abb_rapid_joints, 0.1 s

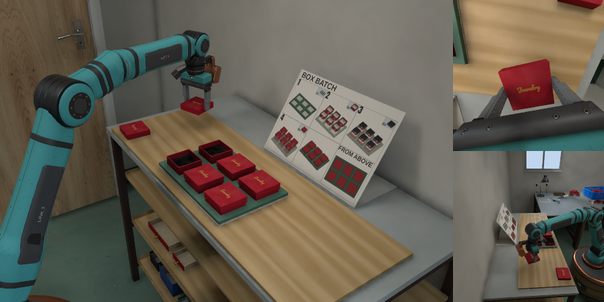R joints -36 27 66 0 86 3, 759 514 113, 0 1 -100, -55 84 1, 87. Camera 348 -932 780, 30 81 -50, 94 -34 0
MoveAbsJ [-36.3,27.2,66.1,0.3,86.3,3.1], vmax, fine, tool0;
g_MoveTo 87.0;

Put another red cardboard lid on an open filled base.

MoveAbsJ [-32.5,22.6,72.7,0.3,84.3,4.9], vmax, fine, tool0;
g_MoveTo 85.7;
